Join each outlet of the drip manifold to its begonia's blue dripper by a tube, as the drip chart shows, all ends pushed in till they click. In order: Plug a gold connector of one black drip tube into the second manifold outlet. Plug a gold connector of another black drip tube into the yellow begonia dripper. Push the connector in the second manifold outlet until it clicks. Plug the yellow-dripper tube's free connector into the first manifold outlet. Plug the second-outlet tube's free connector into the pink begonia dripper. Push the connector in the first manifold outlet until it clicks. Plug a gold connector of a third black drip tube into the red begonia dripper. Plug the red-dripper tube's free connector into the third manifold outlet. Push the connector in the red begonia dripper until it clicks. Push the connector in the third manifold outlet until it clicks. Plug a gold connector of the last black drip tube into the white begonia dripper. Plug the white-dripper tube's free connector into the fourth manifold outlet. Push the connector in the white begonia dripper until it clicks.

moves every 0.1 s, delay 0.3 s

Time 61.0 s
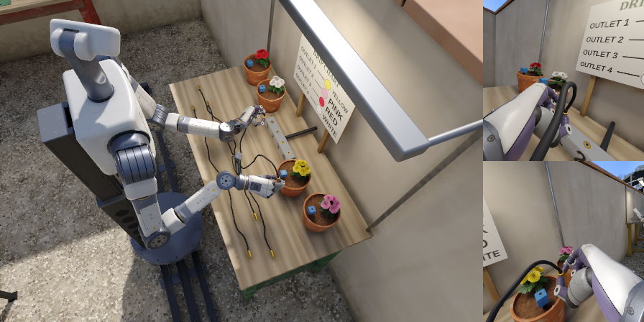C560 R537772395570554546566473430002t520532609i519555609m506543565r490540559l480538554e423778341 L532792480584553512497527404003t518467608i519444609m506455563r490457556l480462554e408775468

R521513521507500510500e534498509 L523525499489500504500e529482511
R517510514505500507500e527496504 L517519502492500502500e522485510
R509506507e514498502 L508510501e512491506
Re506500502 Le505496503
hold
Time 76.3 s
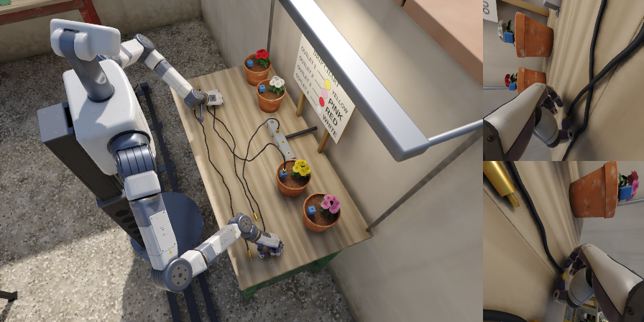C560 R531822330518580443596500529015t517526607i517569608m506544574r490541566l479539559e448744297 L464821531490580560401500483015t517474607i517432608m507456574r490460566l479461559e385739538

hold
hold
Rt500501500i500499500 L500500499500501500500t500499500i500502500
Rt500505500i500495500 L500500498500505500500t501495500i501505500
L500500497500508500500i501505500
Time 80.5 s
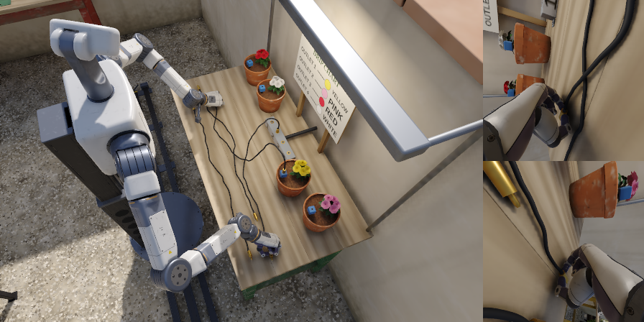C560 R531820330519580443596498530003t520532608i519555608m506545562r490542557l480538554e447742295 L464820530497580559400503491002t518466606i519442609m507456571r491460563l479462554e381737540

R507480507515498483500e483496494 L519485498493500476500e493502499
R509483508517498483500 L522490497492499475500
R510484508518499484500 L522490494491499475500
R509484508519500484500 L521491490490498476500
R509484508519500485500 L521490487489498476500
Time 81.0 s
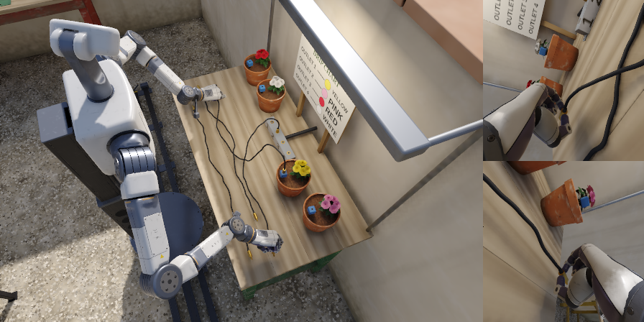C560 R534809332540582460591469528003t520532608i519555608m506545562r490542557l480538554e440738291 L471810530525581553407535490002t518466606i519442609m507456571r491460563l479462554e375737540

R509483508520500486500 L522491486488497476500
R511483508520500487500e478522514 L522492486487497477500
R511484508521501488500 L523491485487496478500
R511484508522501489500 L524490485486495479500e515520484
R511483509523502491500 L525490484485494479500e518520482
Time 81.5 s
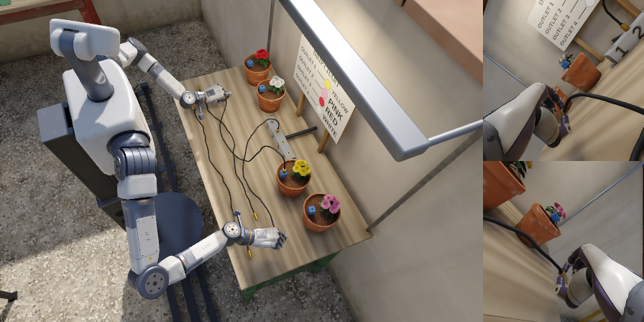C560 R540800338561578489579440512003t520532608i519555608m506545562r490542557l480538554e428747295 L483805523557572540431568476002t518466606i519442609m507456571r491460563l479462554e377745535

R512482509523502492500 L526490484483494480500e520521480
R513482510522503493500 L526491482483493482500e521522478
R512482510523504494500 L527492481482492483500e523522475
R513481511523504496500 L529491479481491484500
R513480511524505497500 L529492478479491486500
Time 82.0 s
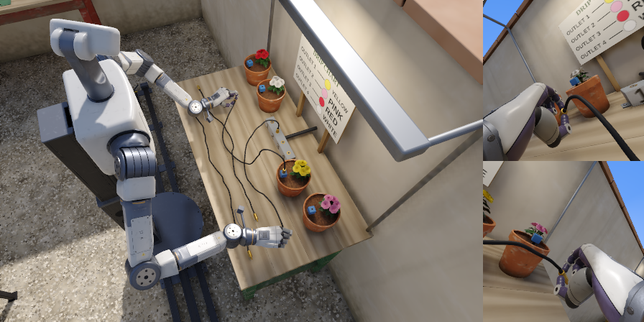C560 R545792343571569512570430488003t520532608i519555608m506545562r490542557l480538554e422758305 L495800516574560530456578455002t518466606i519442609m507456571r491460563l479462554e385755526

R514481511523505499500 L529492477478490489500
R514480512524506501500e516502503 L530491477478490492500
R515479512523505504500e522495495 L530491477477490495500
R514479512522505506500e524492491 L530490477477490497500
R515479512521505508500e527490490 L530491477476490499500
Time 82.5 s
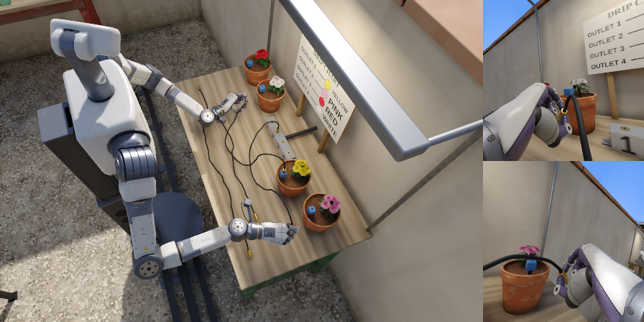C560 R552783348576558530565437457003t520532608i519555608m506545562r490542557l480538554e425764312 L509796506583550524482565426002t518466606i519442609m507456571r491460563l479462554e397764512

R515479513521505510500 L531491478475491501500
R518482514520503513500 L532495481475493503500
R520488517519502514500 L533501484476495505500e532494476
R524498520516501512500 L532513489479497505500e530492480
R525509520512500509500 L529523495484498504500
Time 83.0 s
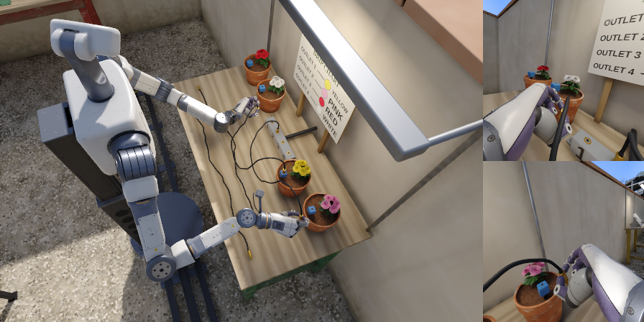C560 R559773355573553544566465433003t520532608i519555608m506545562r490542557l480538554e438760308 L523792495582555516498532405002t518466606i519442609m507456571r491460563l479462554e411767498

R522512518508500506500 L522525500489499503500
R516510513505500504500 L515519501493499502500
R507505507 L507510501
R502502502 L502503500
hold
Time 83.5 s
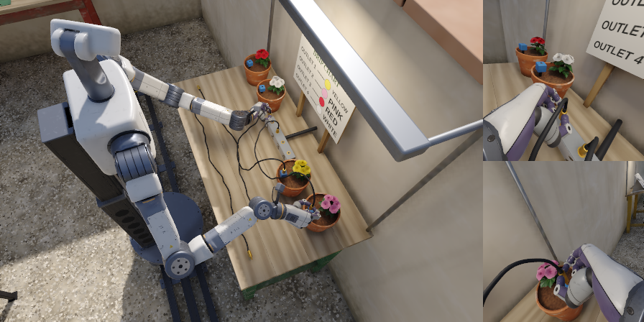C560 R569774364564553555569491428003t520532608i519555608m506545562r490542557l480538554e451759313 L537800491578563503501504400002t518466606i519442609m507456571r491460563l479462554e422764490

R500500500500500501500
hold
hold
hold
hold
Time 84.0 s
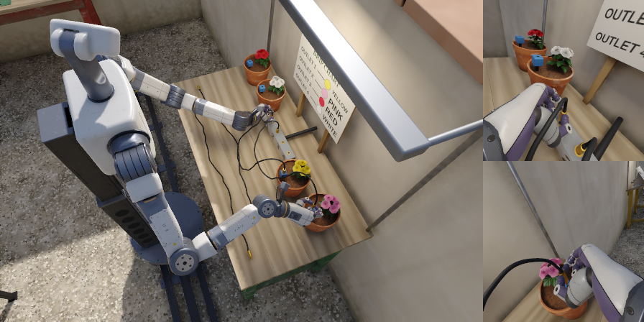C560 R570775365564554555569493428003t520532608i519555608m506545562r490542557l480538554e452759314 L538801491578563503501502400002t518466606i519442609m507456571r491460563l479462554e423763489

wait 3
R500502500499498497500 L500503500499500501500
R501505500499496494500 L501505500498500502500
R501508500498495492500 L502506500498499503500
R501508500498496492500 L503506500
R500508500499497494500e493505504 L502507500
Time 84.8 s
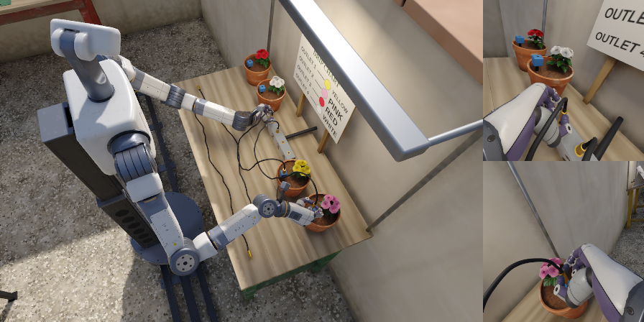C560 R570776365564552556570490429003t520532608i519555608m506545562r490542557l480538554e451760314 L538803492577564502501501400002t518466606i519442609m507456571r491460563l479462554e423763489

R500508500 L500508500500500501500
R499508500 L500508500
R499508501 L499509500
R500506500 L500506500
hold
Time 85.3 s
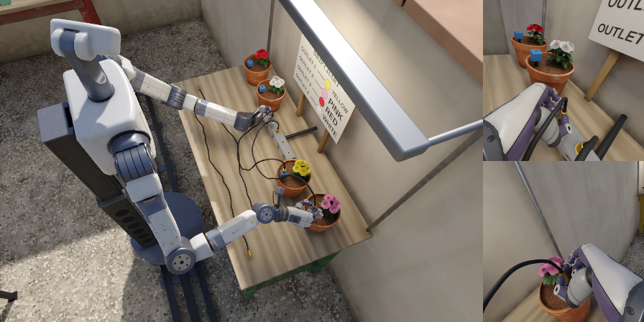C560 R571779366565548558572483433003t520532608i519555608m506545562r490542557l480538554e448762316 L539806492575566502502501400002t518466606i519442608m507456571r491460563l479462554e425763487

hold
R500506501498500502500 L501505499501500503500
R500507501496500503500 L501507499503500506500
R501509501494500503500 L501509499504500507500
R501510501495500503500 L501510499504500506500
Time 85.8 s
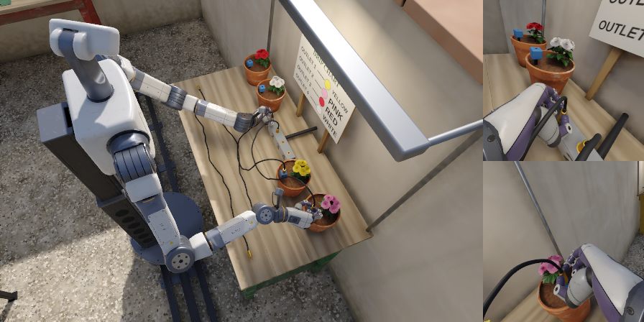C560 R571780366566548558572483433003t521533608i519555608m506545562r490542557l480538554e448763316 L539806492576565502502501400002t519466606i519442608m507456571r491460563l479462554e425763486

R500512501495500502500 L500513499503500505500
R500514501496501502500 L501514499502500504500
R501515502497501502500 L501515499
R501515502 L501514499501500503500
R501514501499500502500
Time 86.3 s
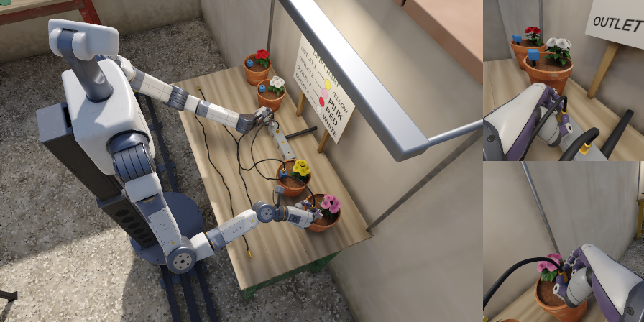C560 R571781366565553555573479434002t523533607i519555608m506545562r490542557l480538554e450762316 L539808492570571506501507400002t520466606i519442608m507456571r491460563l479462554e428761484

L498510499500499502500
hold
hold
R500505500 L498505500t500489494i502514491
R500502500 L500502500t500496498i501505497
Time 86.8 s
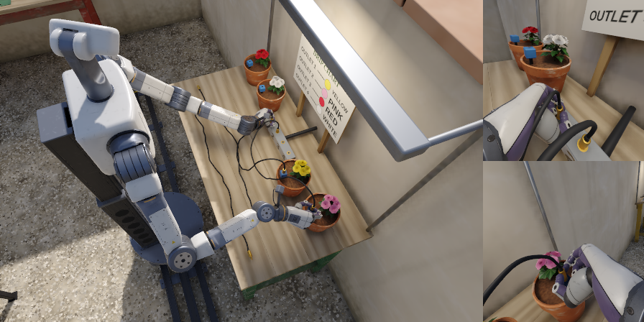C560 R571783366565555553572479434001t524534606i519556608m506545562r490542557l480538554e450763317 L540810491569572507501508400000t520461602i519444607m507456571r490460563l479462554e430760482

R500501500 Lt500501500i500499500
L499501500t500504501i500496500
Lt499506501i499495500
L499500501500500499500t497512502i498489500m500500502r500500502l500500502
L498495501498500495500t497510502i498489500m500500503
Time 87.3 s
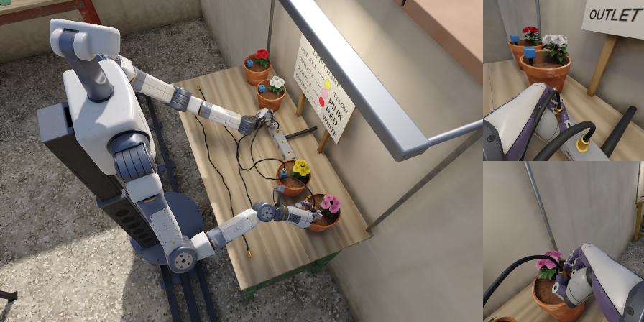C560 R571783366564556553572479434001t524534606i519556608m506545562r490542557l480538554e450762316 L541810491568573507501508400000t521462603i520443608m507456571r490460563l479462554e430760482

L497489501496500491500t498506502i498494500r500500503l500499504
L497485501495500489500i499499500e486507515
L497485501495500489500l500499503e487506514
L498488501496500490500i500501500
L498491500497500493500t499500501
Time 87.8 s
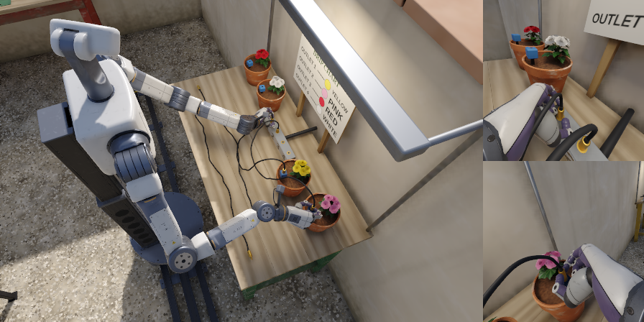C560 R571783366564556553572479434001t524534606i519556608m506545562r490542557l480538554e450762316 L539807491574567504502504400015t518474606i517431608m507456574r490460566l479461558e426762485

L499495500499500496500
hold
hold
hold
hold
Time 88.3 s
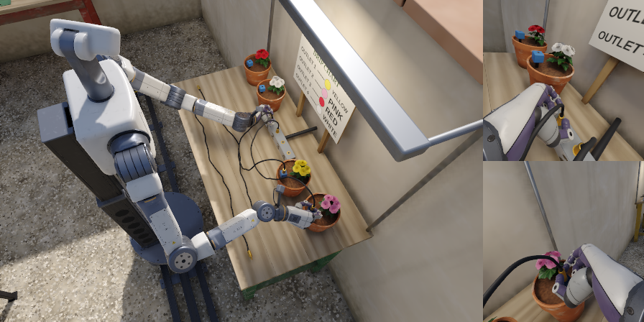C560 R571783366564556553572479434001t524534606i519556608m506545562r490542557l480538554e450762316 L539803491581559502502500400015t517474607i517432608m507456574r490460566l479461559e423764488

hold
hold
Lt501501500
hold
hold
Lt500500499
hold
hold
hold
hold
hold
hold
Lt500500501
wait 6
L500500499t501494499i501506500
L499500499t500494499i500502499
Lt501491497i502508497m500500498r500499498l500500498
Lt500499500i500505500m500500501r500499500l500501500
L500500499t500500501i500503501l500500501
Lt500501502i500503502l500500501
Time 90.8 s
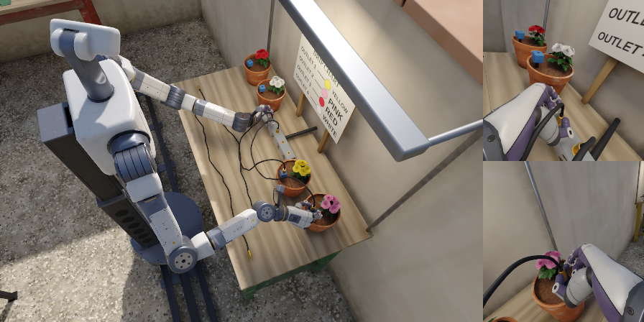C560 R571783366564556553572479434001t524534606i519556608m506545562r490542557l480538554e450762316 L539803491581559502502500400007t517468606i518436606m507456573r490460566l479461559e423764488

Lt500498501
Lt500496500
L500503500t501493497i501506497m500500498r500500498l500500499
L501506500t501490494i502510494m500500497r500500497l501500497
L502507500t501492495m500500497
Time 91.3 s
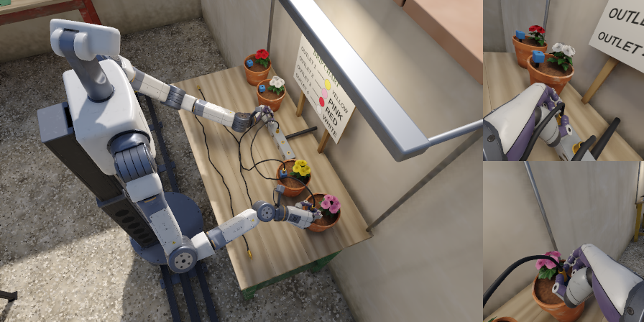C560 R571783366564556553572479434001t524534606i519556608m506545562r490542557l480538554e450762316 L539803491581559502502500400002t517466607i518441608m507456574r490459566l478461560e423764488

L503507501t500496498i501505498m500500497r499500497l501499497
L502510501500500500500t500498500i500503500m500500497r499500497l501499497
L501513502m500500497
L500514501t500499500m500500497r500500497l500500498
L501512501t499499501i500502500m500500497l500500498
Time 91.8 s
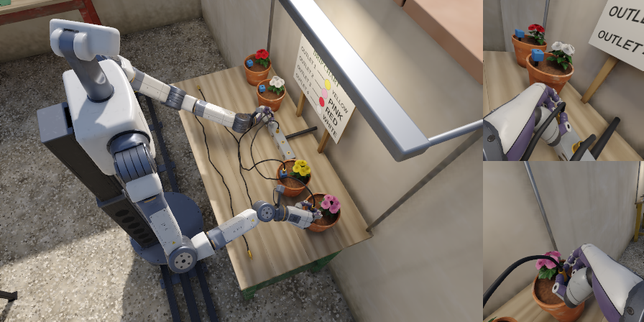C560 R571783366564556553572479434001t524534606i519556608m506545562r490542557l480538554e450762316 L540804491581559502502500400000t518463604i519444606m507456571r490459562l479460556e424763487

L500510499t499500501i500501500m500500497r500499498l500499499
L498510498i500500501m500500499r500499500
L497510499m500500501r500499501l500500501
L496509500m500500502r500500502l500501502
L497509502i499501502
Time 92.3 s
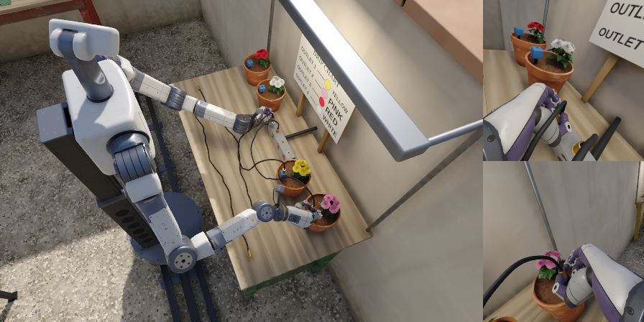C560 R571783366564556553572479434001t524534606i519556608m506545562r490542557l480538554e450762316 L540805491581558502502500400000t519464605i519445605m507456566r490459559l479459553e424763486

L499509502
hold
L500510499
hold
Lm500500501
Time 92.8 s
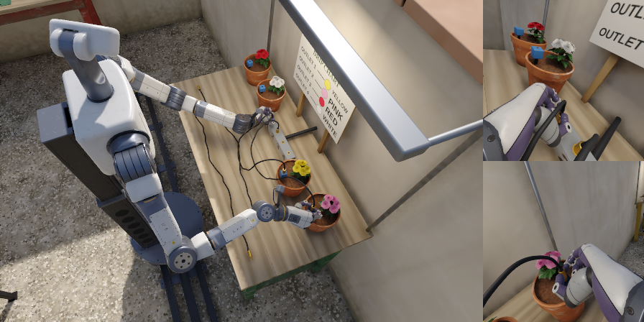C560 R571783366564556553572479434001t524534606i519556608m506545562r490542557l480538554e450762316 L540805492581558502502500400000t518465606i519445605m507456568r490459561l478460555e424763487

L499509499t499499500m499500502r500500501l501500501
Li499499502
Lm500500502r500500501
Rt498509495i503489493l499500500 L499507499t499500500i499498502r500500501l500500501
Rt500501500i500499500l500500501 L500503500t500504503i499494503m500500502r500500502l500500502
R500501500t500498500i500502500l501500500 L500502500t499507501i498489503m500500502l500501502
Rt500495501i499504500l501500500 L501502501t499509500i498488502m500500502r500500502l500501503
Rt498489500i499512499m500499503r500499502l500500501 Li499491501m500500502r500500502l500500502
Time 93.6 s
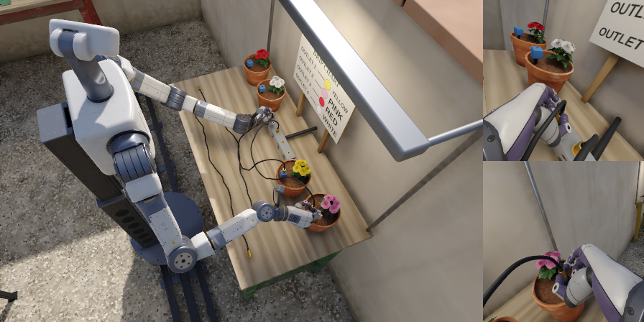C560 R570783366564556553572479434002t524534606i518556608m506545562r490542556l479538554e450762316 L540805491581558502502500400000t518465606i519444605m507457570r490459563l479460557e424763486

Rt496490499i499512499m500499507r500497503l500501503 L501499500m500500503
R497498497t495497500i499507500m500499508r500498506l500500503 L495498499t500501500i500499500r500501501
R491497493t496502500m500499507r500499504 L488496499r500501501
R484493486499500500500t497503500i500499500m500500505r500500503l500500502e487490481 L478493500e480508515
R475488480498499501500r500500502 L467487501501501501500e472510522
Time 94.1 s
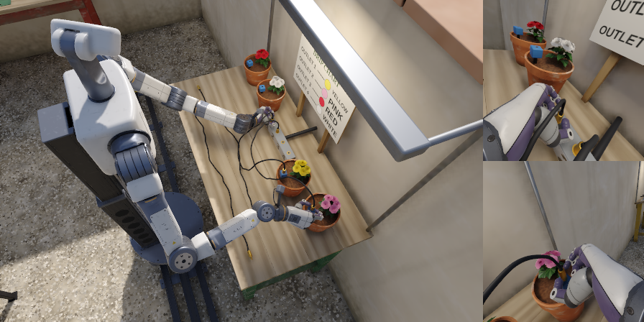C560 R570783366564556553572479434018t520523606i517569608m507544569r490540560l479538557e449762316 L540805491581559502502500400015t517474606i517431608m506457574r490459565l478461559e424764487

R470477475495498501500r500500502 L459477501504503505500e466508528
R466467474490496503500m500500501r500500502l500501501 L455465504507506510500e466503534
R467470480485493505500r500500502 L454465511510510514500e468496540
R470489490480491507500r500500502 L456480523512512518500e469490545
R473509496478490507500 L457496533513514520500
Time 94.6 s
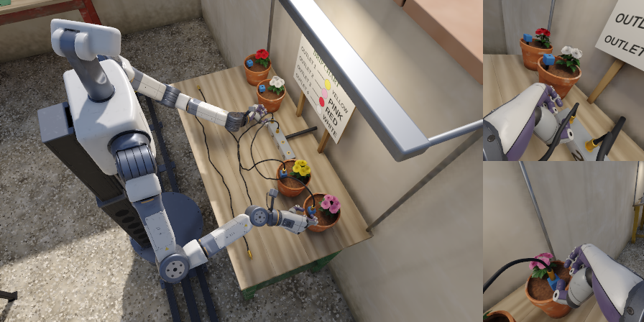C560 R559775356562560550574476437015t517526606i517568608m506544574r490540564l478538559e442752301 L525797492577563501499504400015t517474606i517432608m506457575r490460566l478461560e411767497

R474519499477490507500 L459504537513514521500
R474521500477489508500 L459505538514514521500
R474523500476490508500 L458505536514514521500e470475540
R474522502476490508500 L458505536514514520500e471472539
R474523504476490507500 L459505537513514520500e471470536
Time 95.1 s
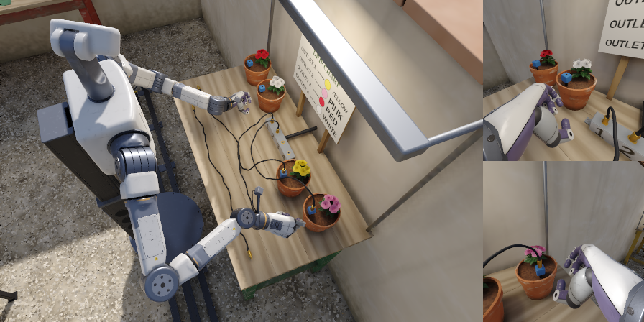C560 R546777352549579536584467457015t517526606i517568608m506543574r490540566l478539559e442733288 L505794504557582502477518405015t517474606i517432608m506457575r490460566l478461560e395761517

R474521509477489507500 L460506536513513520500e472471531
R474520512477490508500 L459506536513513521500
R473519514477490508500 L459506535514514521500
R473519515477490508500 L458506535514514521500
R472520515477490507500 L458506535513514520500
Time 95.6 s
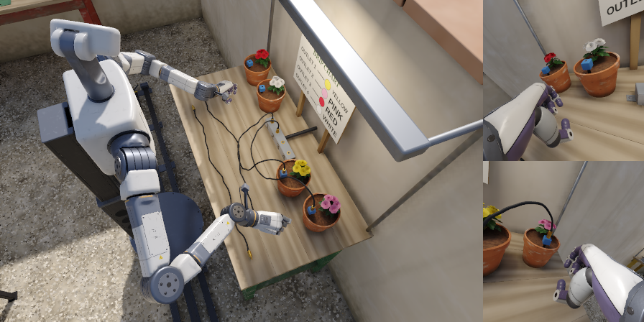C560 R532789354534594506594467488015t517526606i517568608m506543574r490540566l478539559e448725287 L482797523525596514446526420015t517474606i517432608m506457575r490460566l478461560e382747533

R473520516477490507500 L458507535513513520500
R473521516477490508500 L458508535513513521500e478470514
R474521516477490508500 L459508535513513521500
R481519518477490507500 L459507535513513520500
R493515523477490507500 L458508535513514520500
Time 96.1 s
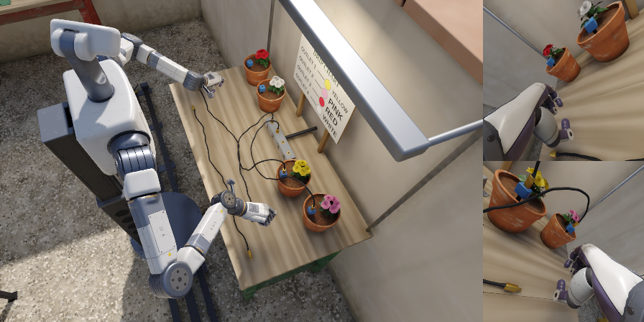C560 R518798359524594474597479514015t517526606i517568608m506543574r490540566l478539559e451737293 L461800540498594533422519440015t517474606i517432608m506457575r490460566l478461560e369734541

R504515525479491507500 L462512531512512518500
R509520522484493506500 L471520524510509514500
R507525514490495504500 L482525515506506509500
R504525506495498501500 L492525507
R501518501 L498517501
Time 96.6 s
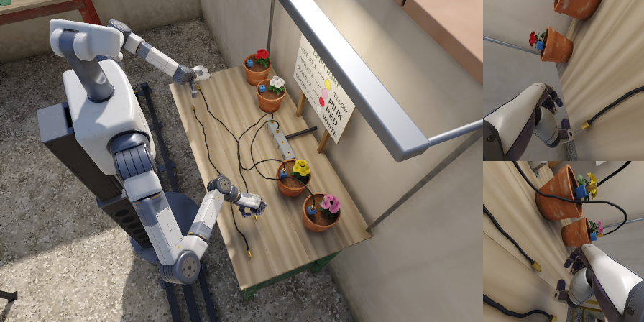C560 R515806368521582447594498533015t517526606i517568608m506543574r490540566l478539559e455753308 L442805556479582553409503459015t517474606i517432608m506457575r490460566l478461560e360724544

R500509500 L500509498500500500500
hold
hold
R500500500
R500501500 L500501500
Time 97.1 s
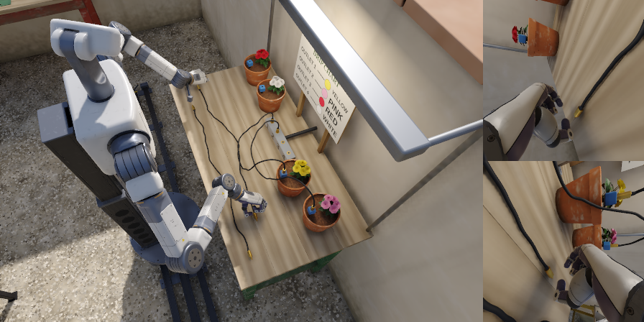C560 R516813370521580443594500535015t517526606i517568608m506543574r490540566l478539559e455757312 L439812557477580556407500462015t517474606i517432608m506457575r490460566l478461560e361727543

R500508500501502500500 L500508500500499500500
R500515501501505500500 L500517500
R500521502500505500500 L500522500500498500500
R500520501e499508510 L500522500
R500516501500501500500e500504505 L499517501
R500511500 L499512500
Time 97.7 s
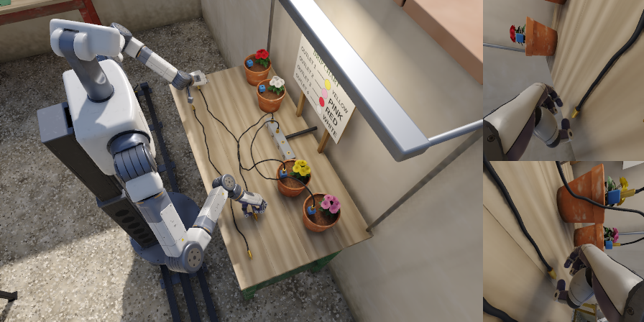C560 R516818370518580443595500531015t517526606i517568608m506543574r490540566l478539559e453759315 L439817557476580555408500461015t517474606i517432608m506457575r490460566l478461560e363730542

R500506500 L500506500
hold
hold
Rt500505500i500495500 Lt501495500i501505500
hold
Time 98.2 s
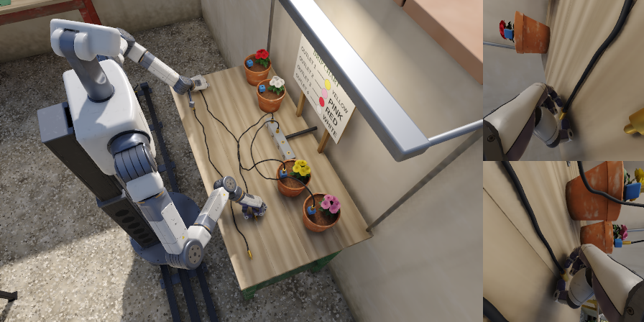C560 R516822370518580443595500530015t517526606i517568607m506543574r490540566l478539559e453761316 L439822558476580555408500460015t517474606i517432607m506457575r490460566l478461560e364734541

hold
Ri500495500 Li500505500
hold
Rt500501500i500496500 Lt500499500i500504500
Rt500503500i500496500 Lt500498500i500504500
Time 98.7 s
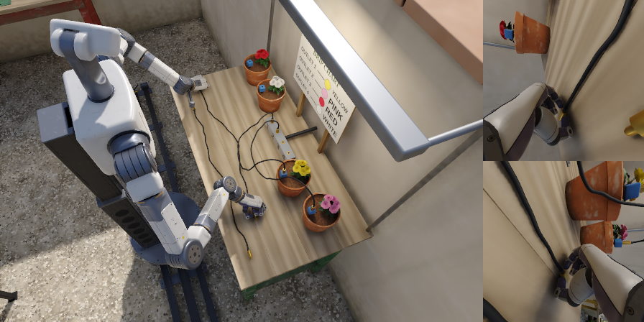C560 R516822370518580443595500530008t517531606i518563607m507543574r490540566l478539559e453761316 L439822558476580555408500460008t517469606i518437607m507457575r490460566l478461560e364734541

Ri500496500 Lt500497500i500504500
Rt500503500i500496500 Lt500496500i500504500
Rt501502499i501497499 L499501500t501498499i501503499m500500499
Rt502510494i502490494m500500497r500501498l501501498 Lt501489494i502510494m500500497r500499498l501500498
Rt503518489i504483489r500500497 Lt503482489i504517489r500500497
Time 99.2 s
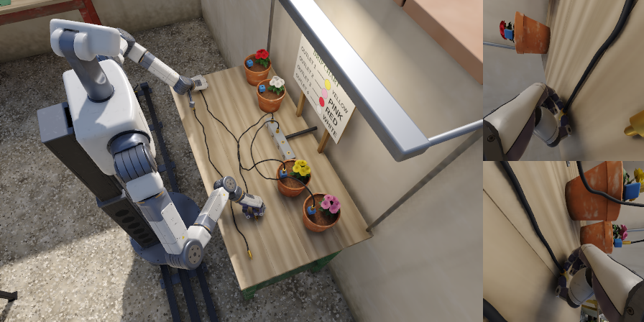C560 R516822370518580443595500530003t517533606i518559608m507543574r490540566l478539559e453761316 L439822558476580555408500460003t517467606i518441608m507457575r490460566l478461560e364734541

Rt502520488i504482488m500500497l501500497 Lt502480488i504519487m500500497l501500497
Rt502521488i504480488m500500497r500500497l500500498 Lt503479487i505520487m500500497r500500497
Ri504480487m500500497r500500497l500500498 Lm500500497r500500497l500500498
Rm500500497l500500498 Lm500500497r500500497l500500498
Ri504480486m500500497r500500497l501501498 Lm500500497r500500497l500500498
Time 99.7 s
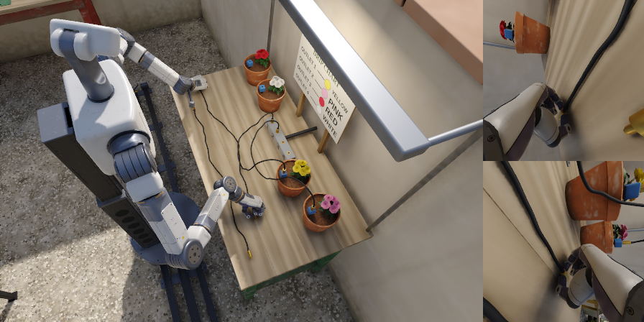C560 R516822370518580443595500530002t518534606i518559607m507544570r490540563l479539556e453761316 L439822558476580555408500460002t518466606i518441607m507457571r490460563l479461557e364733541

hold
Rm500500497r500501497l500501498 Lm500500498l502501500
hold
Ll501501500
Rt503521487m500501498r499501499l500501498
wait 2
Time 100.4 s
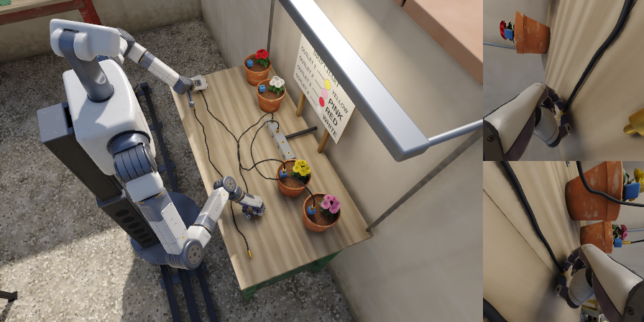C560 R516822370518580443595500530002t518534606i519558608m507544564r490541557l479541552e453761316 L439822557476580555408500460002t518466606i518441608m507456566r491460559l480461554e364733541

Rr500501499
hold
hold
hold
Rr500501500l501497503
hold
Rl502497503
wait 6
R499491500502500497500 L500491500501500496500
R497480502504500493500 L500480500501501491500e490485505
R492470509508500488500 L503471501502501484500
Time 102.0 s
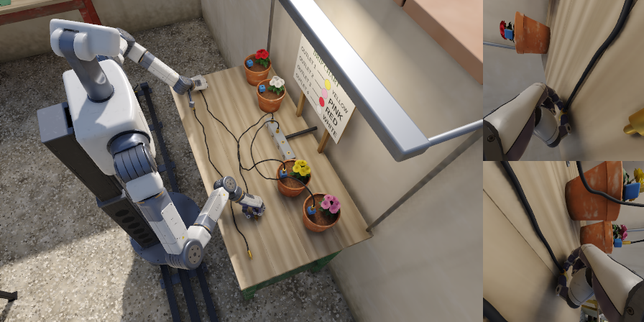C560 R516822370518580443595500530002t518534606i519558608m507545563r490543557l480538554e453761316 L439822557476580555408500460002t518466606i518441608m507456566r491460559l480462554e364733541

R484469518512499485500 L507471502502501480500
R476472528515499483500 L512476502501500476500
R472475536517499482500e480510504 L516480504500500474500
R470478540519500482500e479515510 L519483504498500473500
R470478541520500483500e478516513 L520484505498500473500
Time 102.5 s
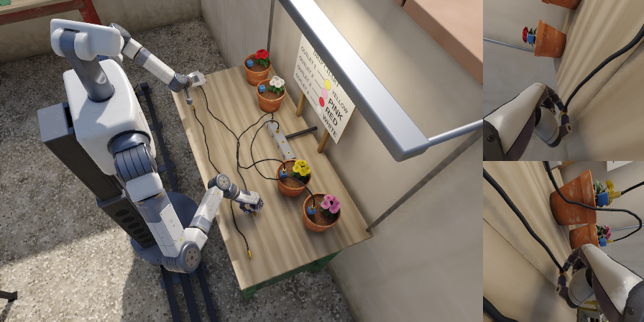C560 R512812375531583453594482529002t518534607i519558608m507545563r490543557l480538554e448760312 L442812558494582557410520461002t519466607i518442608m507457566r491460559l480462554e358727542

R470478542521501484500e476518517 L520484505496499474500
R470478542522501485500e476519521 L520483504495499474500
R473477543523502487500e478519525 L521482505494498474500
R478477544523503488500e481519528 L522483504493497474500
R490474546524503489500e489519534 L524482505491496474500
